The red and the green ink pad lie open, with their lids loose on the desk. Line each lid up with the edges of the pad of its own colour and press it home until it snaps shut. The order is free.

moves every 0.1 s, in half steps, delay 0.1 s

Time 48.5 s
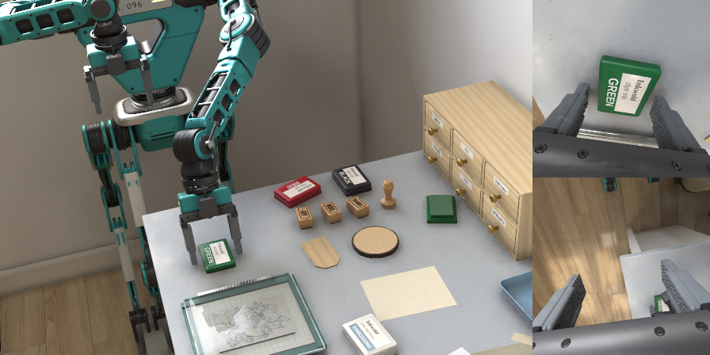C533 R412686607500600500597500526094e339641607 L454740547509593464597500525076e474667633

hold
hold
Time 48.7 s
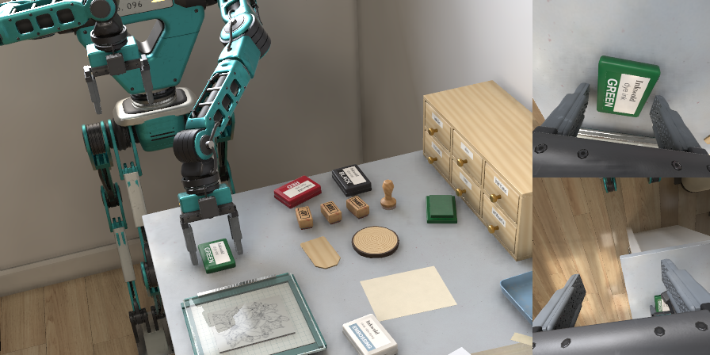C533 R412686607500600500597500526094e339641607 L455740547510593464597500525076e475667633

L500500500500500500464
hold
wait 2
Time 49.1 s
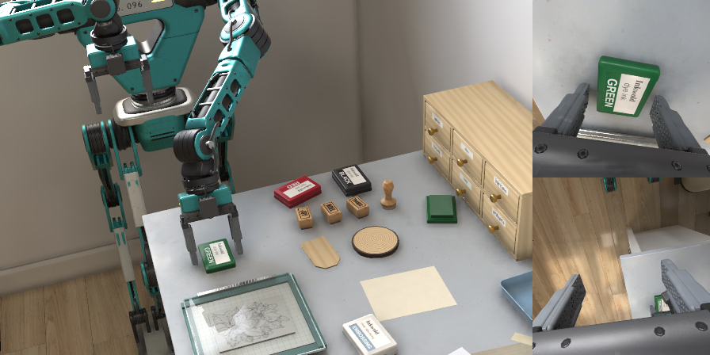C533 R412686607500600500597500526094e339641607 L455740547510593464597500525075e475667633

hold
hold
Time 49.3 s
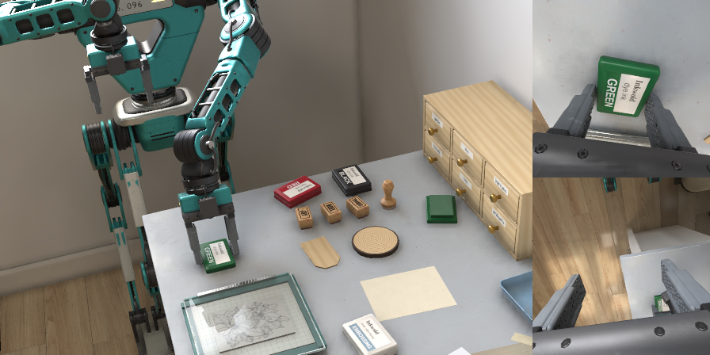C533 R412686607500600500597500526094e339641607 L455740547509593464597500525058e475667633

hold
hold
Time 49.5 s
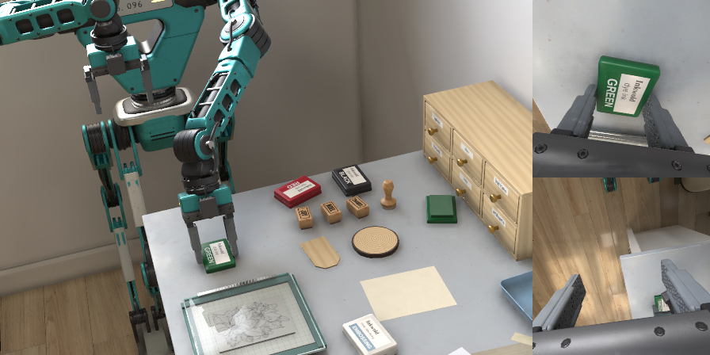C533 R412686607500600500597500526094e339641607 L455740547510593464597500525057e475667633

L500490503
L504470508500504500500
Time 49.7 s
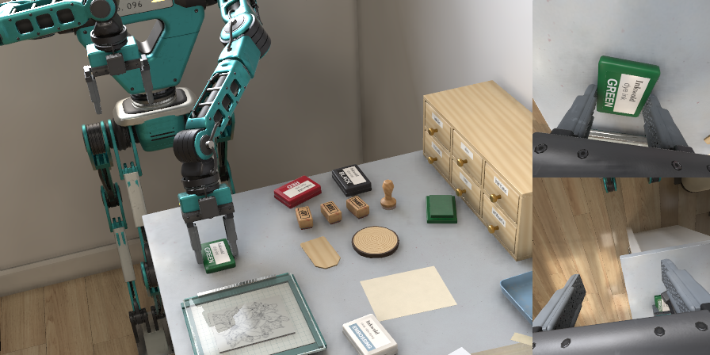C533 R412686607500600500597500526094e339641607 L455740547509593464597500525057e475667633

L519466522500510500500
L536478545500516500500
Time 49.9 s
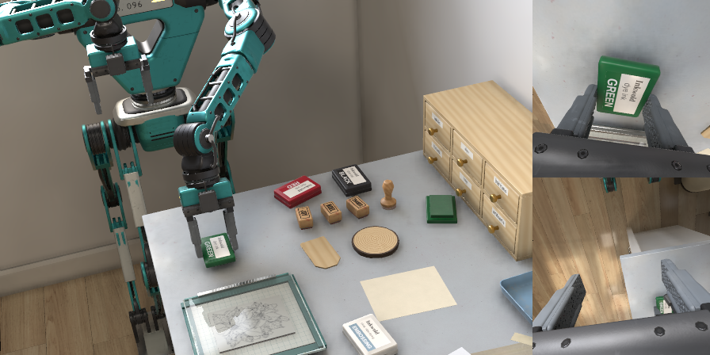C533 R412686607500600500597500526094e339641607 L455736549509593463597500523057e477664633

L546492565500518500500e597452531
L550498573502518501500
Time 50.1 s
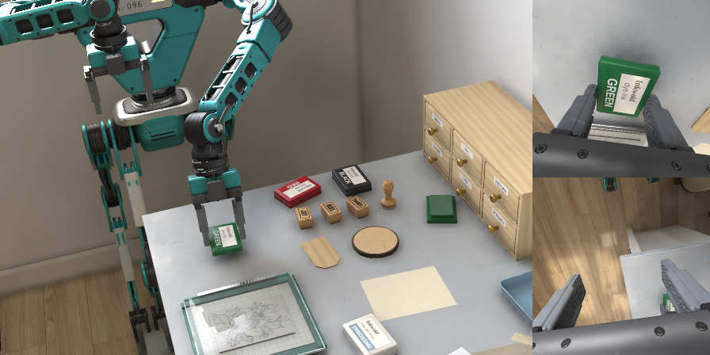C533 R412686607500600500597500526094e339641607 L460734555507592462599500516058e487659635

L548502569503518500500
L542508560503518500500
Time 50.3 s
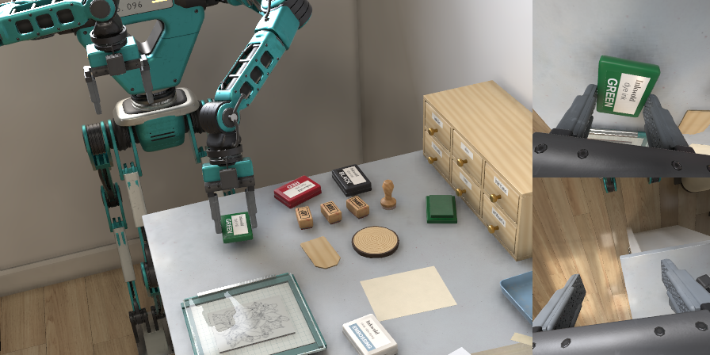C533 R412686607500600500597500526094e339642607 L466734563504593462600500510058e497654639

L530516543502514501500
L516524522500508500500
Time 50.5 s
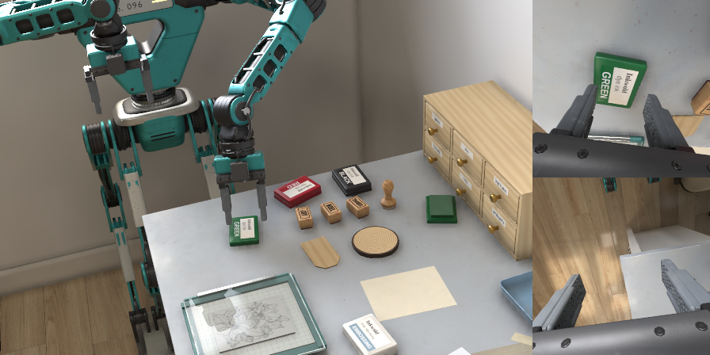C533 R412686607500600500597500526094e339642607 L470735569502593463600500503058e505653644

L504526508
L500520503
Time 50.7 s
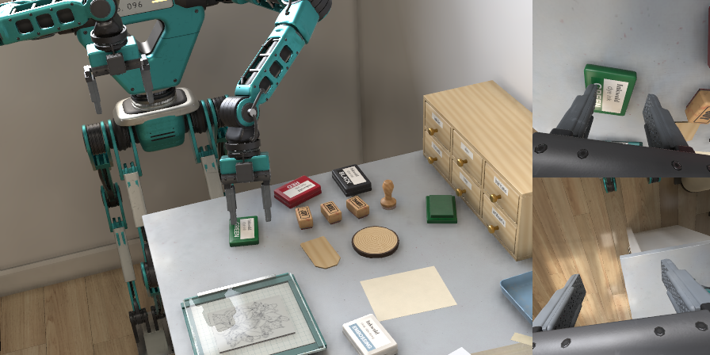C533 R412686607500600500597500526094e339642607 L471738570501593462600499501057e508654645

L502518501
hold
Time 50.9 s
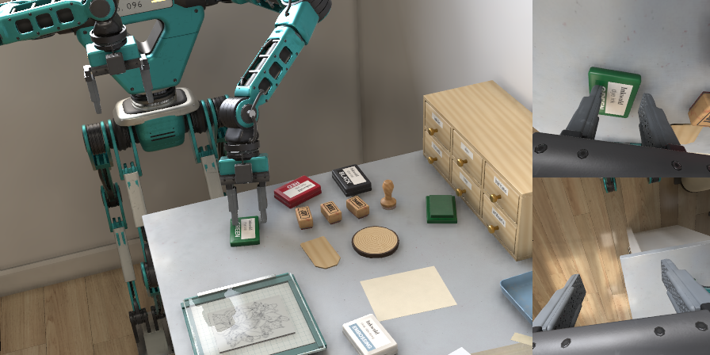C533 R412685608500600500597500526094e339641607 L470738570500592462600501500042e508654645

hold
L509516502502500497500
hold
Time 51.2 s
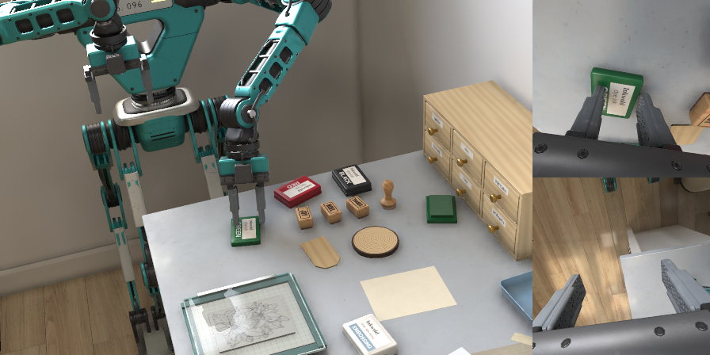C533 R412686608500600500597500526094e339642607 L470738570499592462600501500040e508655645

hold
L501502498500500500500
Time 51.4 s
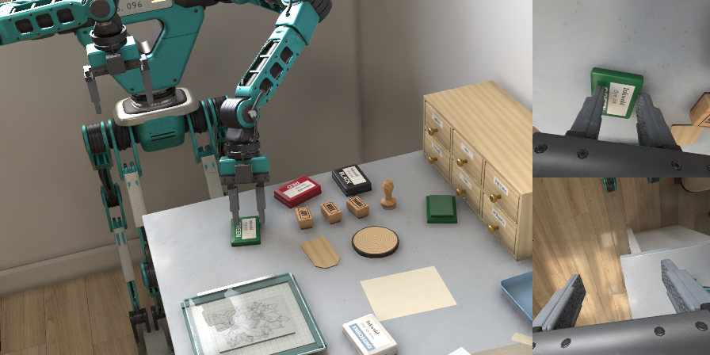C533 R412686608500600500597500526094e339642607 L470738570499592462600501500041e508655645

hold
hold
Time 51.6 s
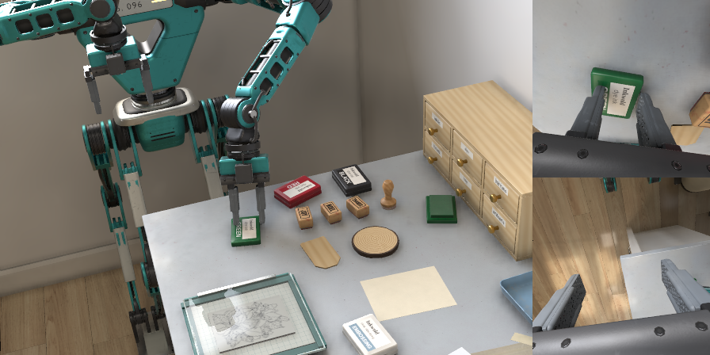C533 R412686608500600500597500526094e339642607 L470738570498592462600502500040e508655646

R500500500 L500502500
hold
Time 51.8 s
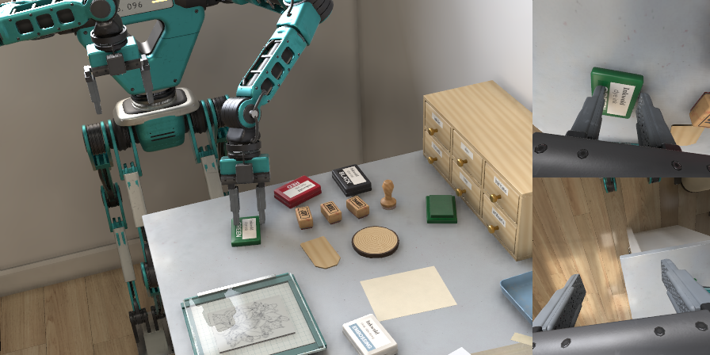C533 R412686607500600500597500526094e339642607 L470738570498592462600502500040e508655646

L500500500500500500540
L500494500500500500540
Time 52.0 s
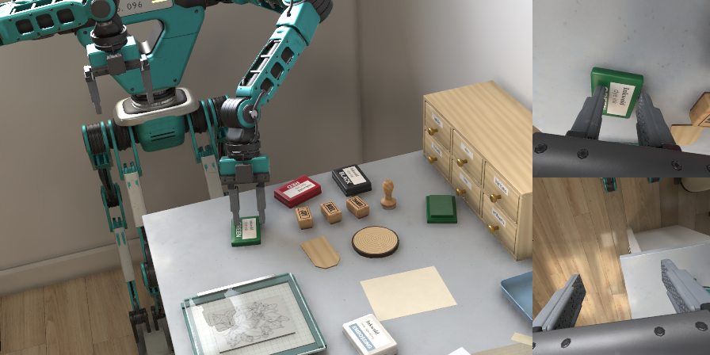C533 R412686607500600500597500526094e339642607 L470738570498592462600502500040e508655646

L500488500500498500540
L500484497498492499540
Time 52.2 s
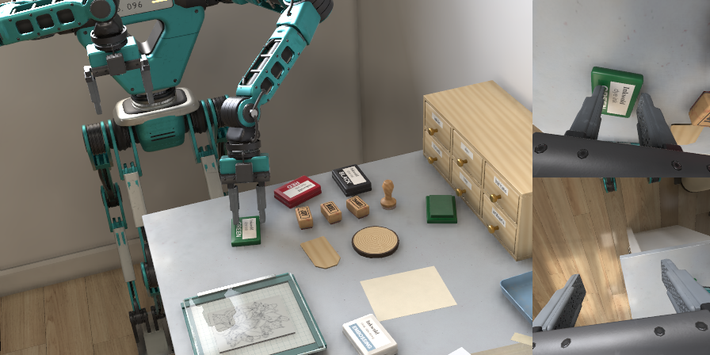C533 R412686607500600500597500526094e339642607 L470737570498592462600502500046e509654646

L500488497498482499540
L500488497496474499534
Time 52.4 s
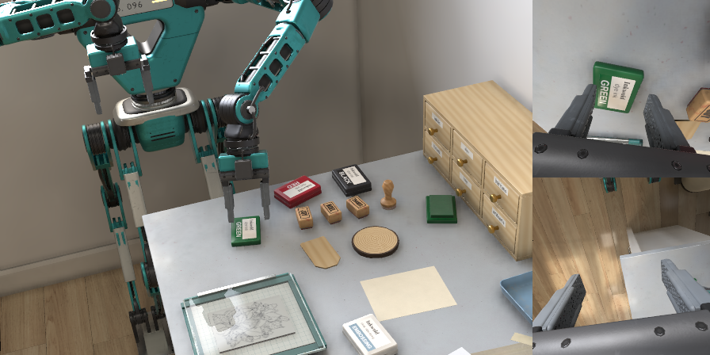C533 R412686607500600500597500526094e339642607 L470735570500592461600501504064e508653646

L499486494494468498500
L499490494494466498500
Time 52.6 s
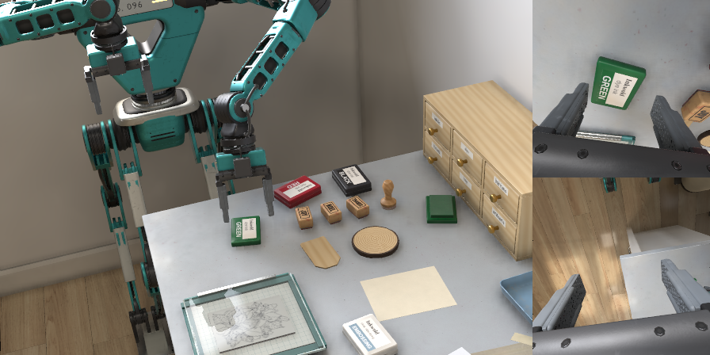C533 R412686607500600500597500526094e339642607 L470734570505591460599501515082e507652645

L498496496494466498500e474488485
L500498497494464498500
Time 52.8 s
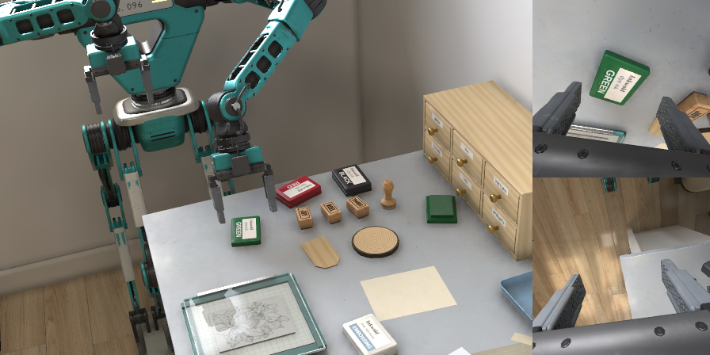C533 R412686607500600500597500526094e339642607 L470733569511590459596501528094e505652644

L498498496494464498500
L498498496495466496500
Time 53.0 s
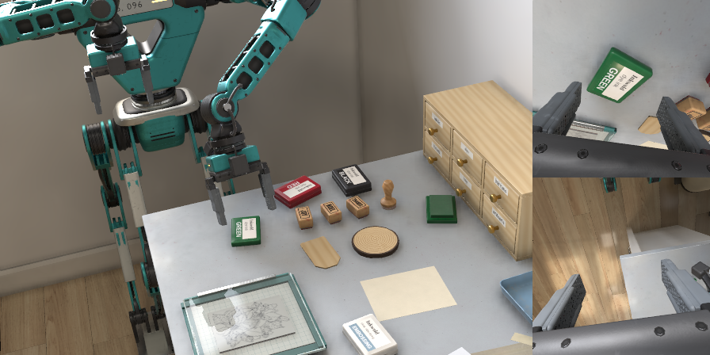C533 R412686607500600500597500526094e339642607 L470733569518589459591501542094e502650642

L498498496495466496500
L495500496495466496500
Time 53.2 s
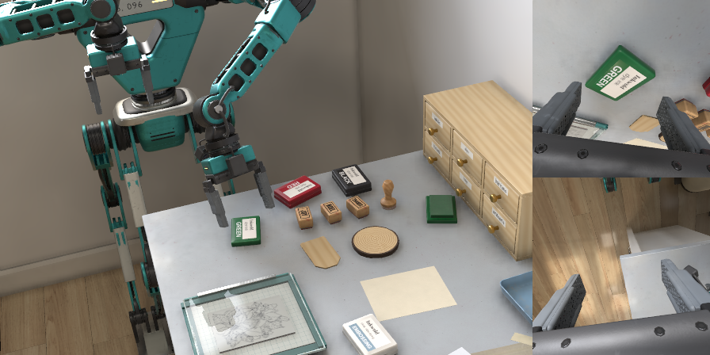C533 R412686607500600500597500526094e339642607 L469733568524588460585501553094e499651641

L495500496495466496500
L495500496496464495500
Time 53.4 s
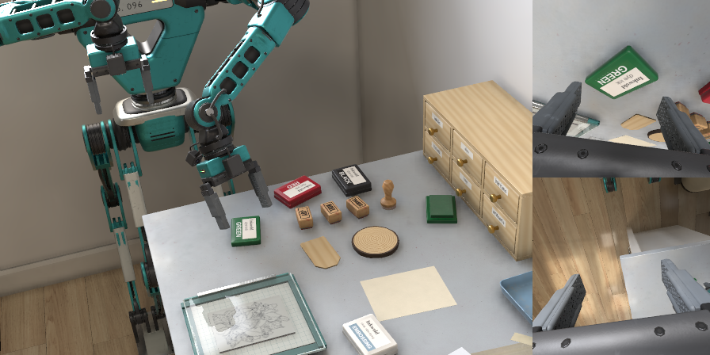C533 R412686607500600500597500526094e339642607 L469733568531587462577501564094e496651639

L497500498496464495500e456508482
L497500498496466495500
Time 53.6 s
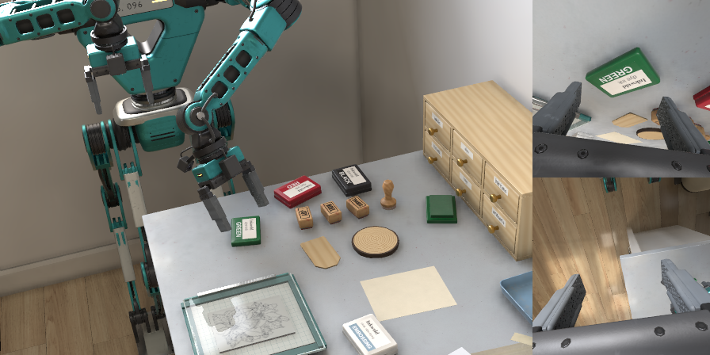C533 R412686607500600500597500526094e339642607 L468733568538586466567500574094e492653637

L497500498496466495500
L494500498496466495500
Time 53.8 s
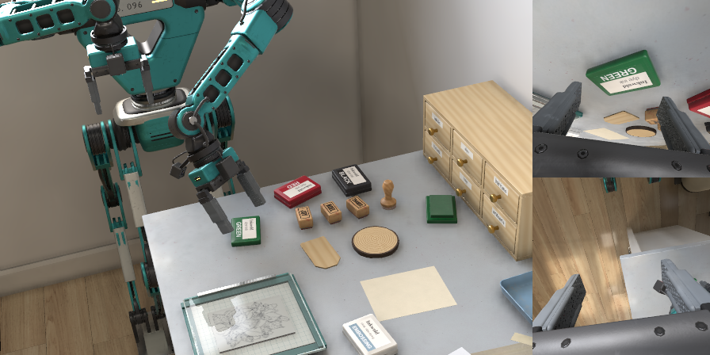C533 R412686607500600500597500526094e339642607 L468732567544585470557500582094e487653636

L494500498496466495500
L497500500499466494500
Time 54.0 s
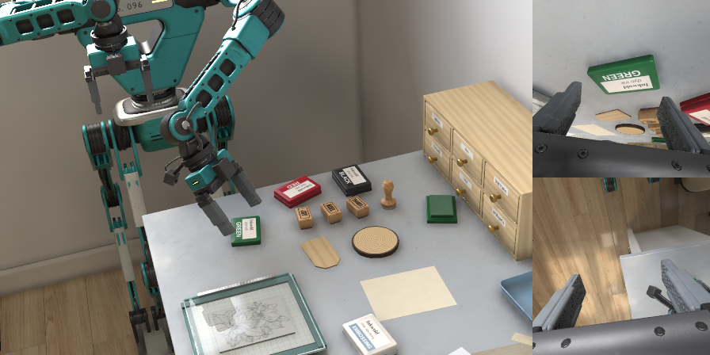C533 R412686607500600500597500526094e339642607 L468732567549583475545500589094e483655634

L499500502499466494500
L497500500498466493500
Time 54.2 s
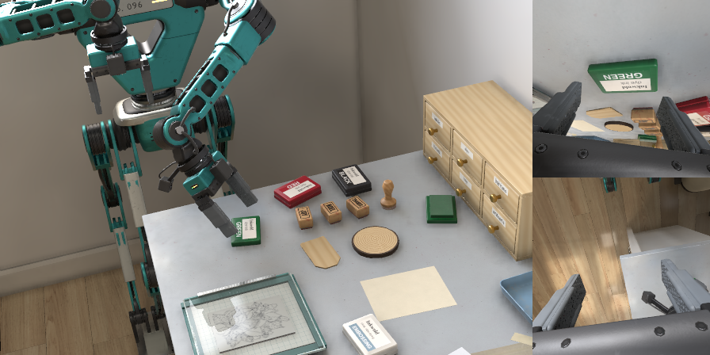C533 R412686607500600500597500526094e339642607 L467732567554582482533500594094e478658633

L496502499498466493500
L496508499499468494500
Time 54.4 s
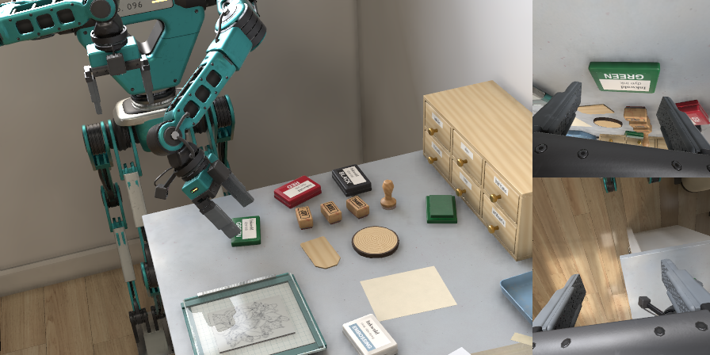C533 R412686607500600500597500526094e339642607 L467733567558581488520500598094e473661632

L497510500499470494500
L499508502501478496500
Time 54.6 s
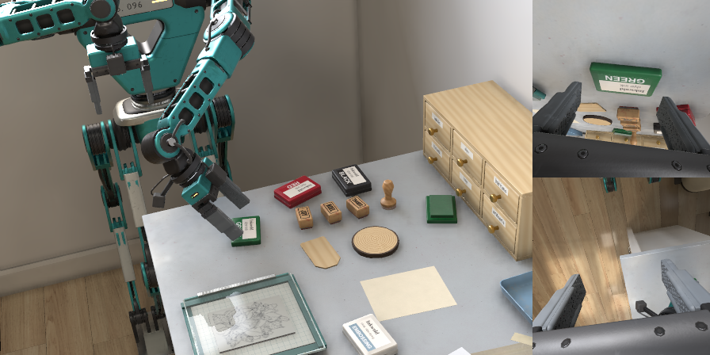C533 R412686607500600500597500526094e339642607 L467734567560580496508500600094e466665632

L499506502500486497500
L499504502498492499500
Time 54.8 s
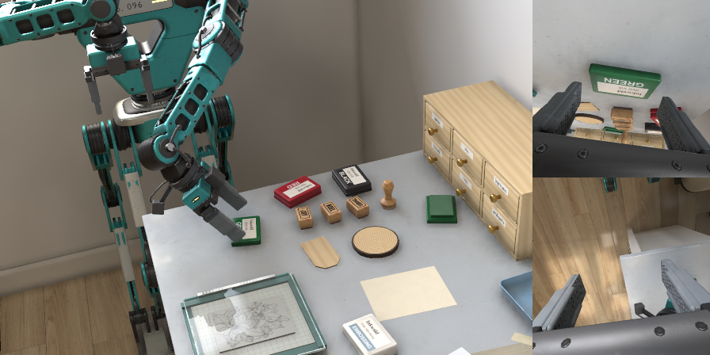C533 R412686607500600500597500526094e339642607 L466734567561579501500499600094e460670633

hold
hold
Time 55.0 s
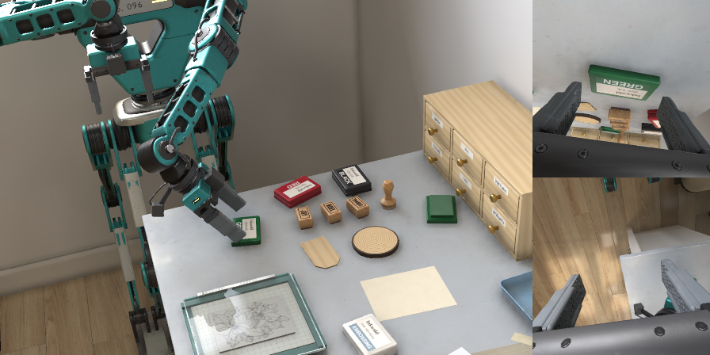C533 R412686607500600500597500526094e339642607 L466735568562579502497500600094e458671633

L506510499500502500500
L511520498
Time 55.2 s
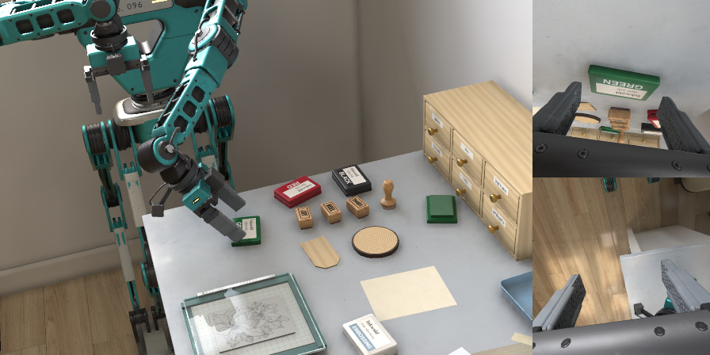C533 R412686607500600500597500526094e339642607 L466735568562579501498500600094e457671633

L513522500
L508516499
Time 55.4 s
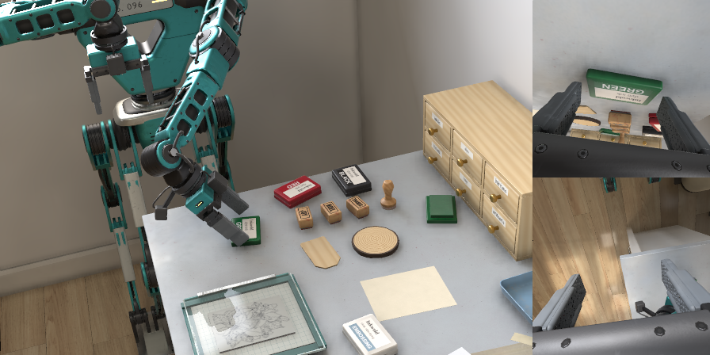C533 R412686607500600500597500526094e339642607 L468738568562579501498500600094e458673633

L506508499
hold
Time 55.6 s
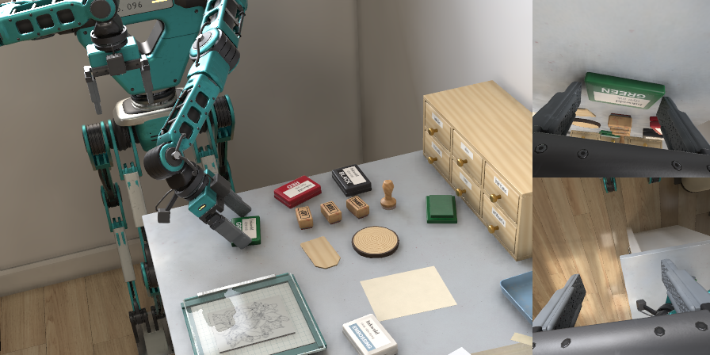C533 R412686607500600500597500526094e339642607 L469739568562579501498500600094e458674633

hold
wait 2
L500500500500500500472
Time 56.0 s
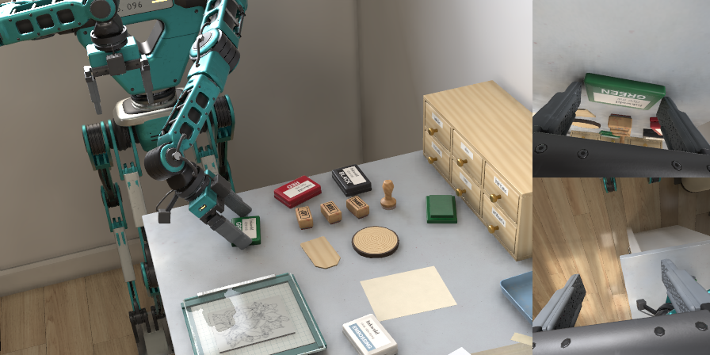C533 R412686607500600500597500526094e339642607 L469739568562579501498500600094e458674633

hold
hold
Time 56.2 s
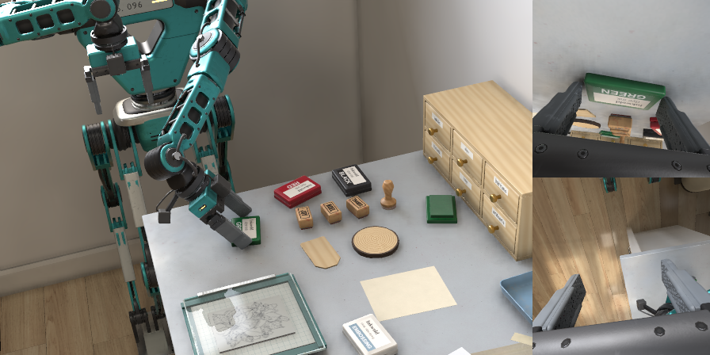C533 R412686607500600500597500526094e339642607 L469739568562579501498500600087e458674633

hold
hold
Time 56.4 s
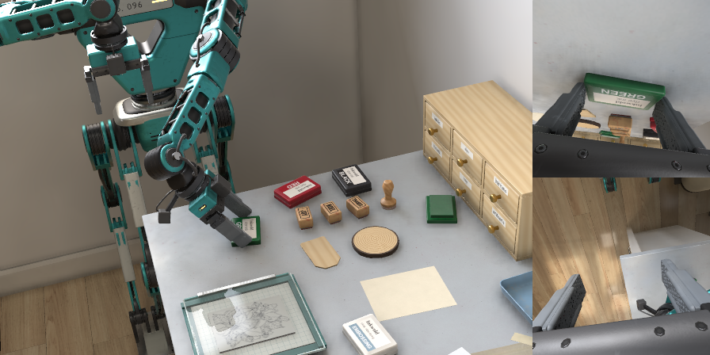C533 R412686607500600500597500526094e339642607 L469739568562579501498500600083e458674633

hold
L500488500
L503466500500502500500
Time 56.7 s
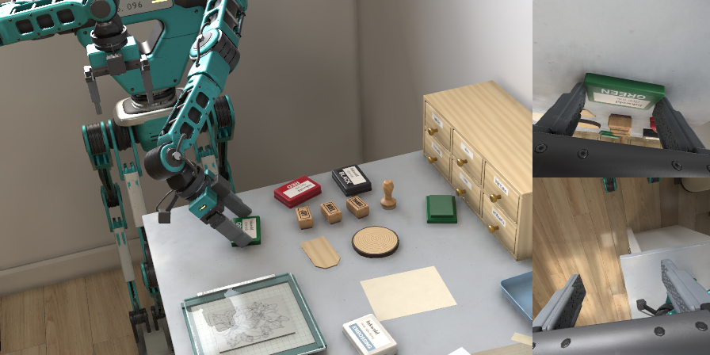C533 R412686607500600500597500526094e339642607 L469739568562579501498500600083e458674633

L518448499
L544440501500502500500
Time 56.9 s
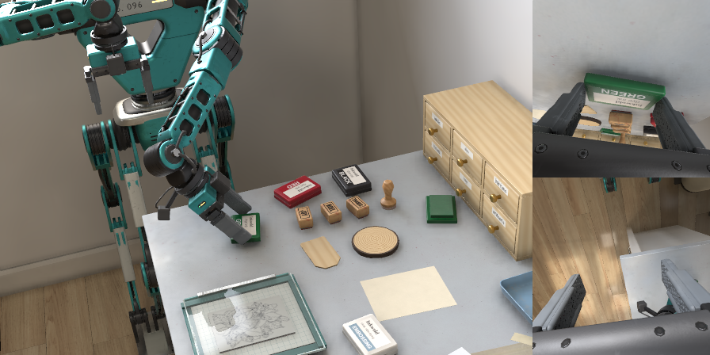C533 R412686607500600500597500526094e339642607 L469736567562579501499500600083e461671633

L569450505500504500500
L586470505502504501500
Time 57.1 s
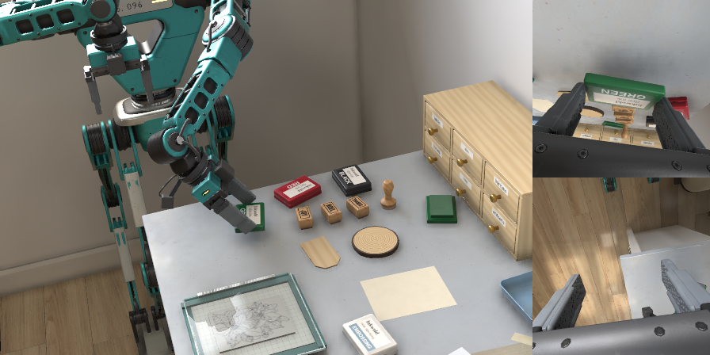C533 R412686607500600500597500526094e339642607 L473729567562578500500500600083e468665632

L594484506502504501500
L596486505500504500500e571474516
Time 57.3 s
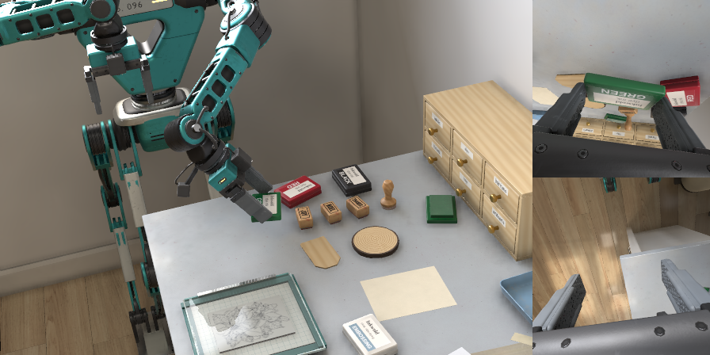C533 R412686607500600500597500526094e339642607 L483725568562579499502500600083e478661633

L596486505500504500500e566474522
L596486505500504500500e561484522
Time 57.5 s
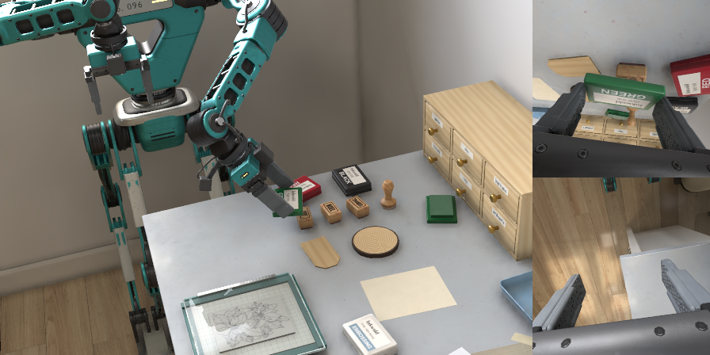C533 R412686607500600500597500526094e339642607 L493724569562579498503500600083e486658635

L596488505500504500500e557488524
L595486504500504500500e550488523
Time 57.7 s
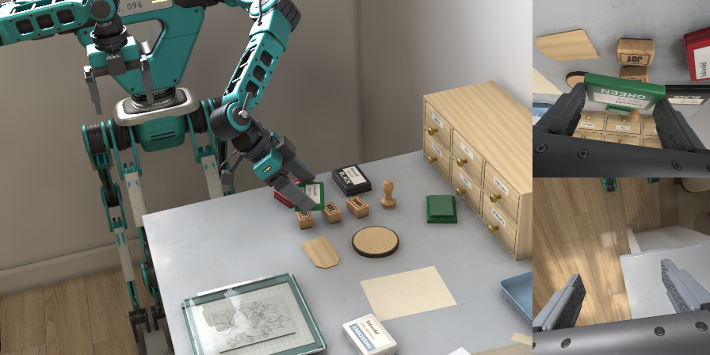C533 R412686607500600500597500526094e339642607 L504722569561579497505500600083e493656637

L595486504500504500500e546494522
L596486505498504499500e545492527
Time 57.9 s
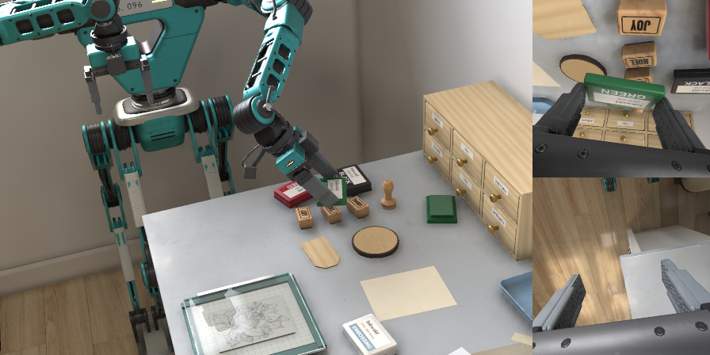C533 R412686607500600500597500526094e339641607 L515721570561579496507500600083e498655640

L596486505498504499500e540498523
L596486505500504500500e534502521
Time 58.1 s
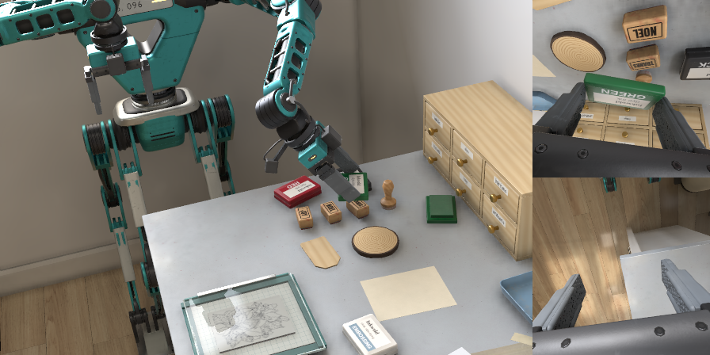C533 R412686607500600500597500526094e339642607 L525720571561579495508500600083e503654643

L596488505500506500500e529500517
L595488504
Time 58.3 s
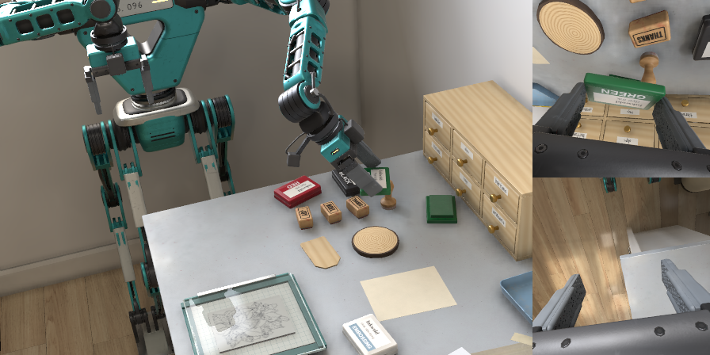C533 R412686607500600500597500526094e339642607 L536718571561579494510500600083e507654645

L590488503500504500500
L582488505500504500500
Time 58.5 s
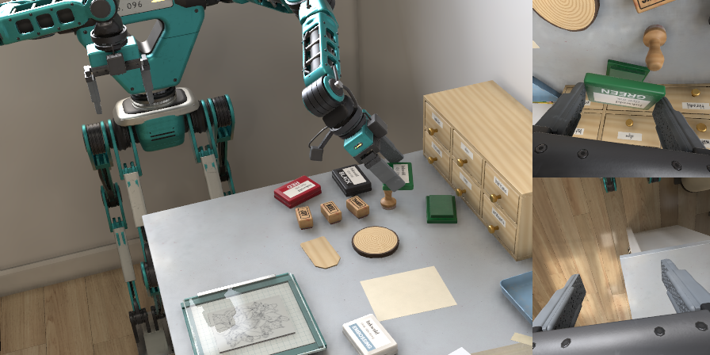C533 R412686607500600500597500526094e339641607 L547717572561579493512500599083e510654647

L568490504500504497500
L550492503
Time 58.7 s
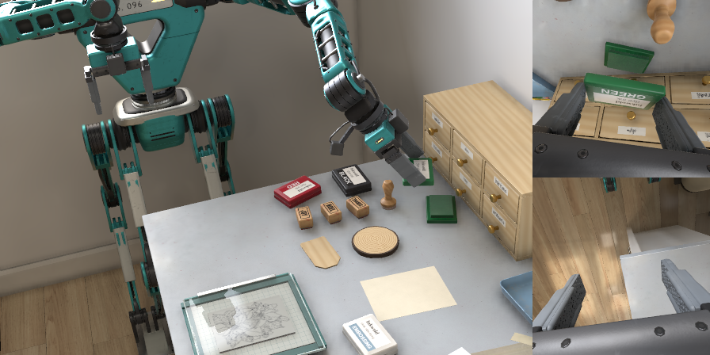C533 R412686607500600500597500526094e339641607 L556715572560579492513500599083e511656648

L532494501
hold
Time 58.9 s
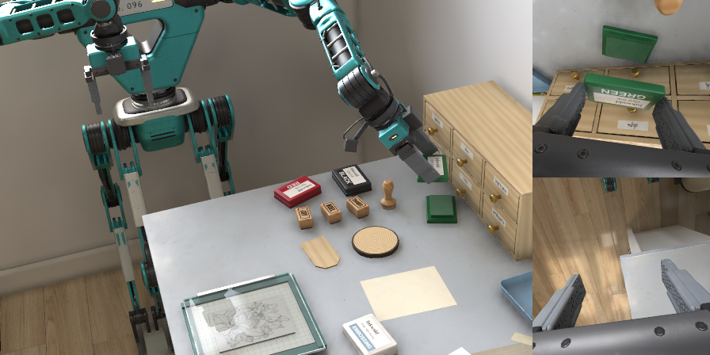C533 R412686607500600500597500526094e339641607 L562714573561579491514500599083e511658648

hold
hold
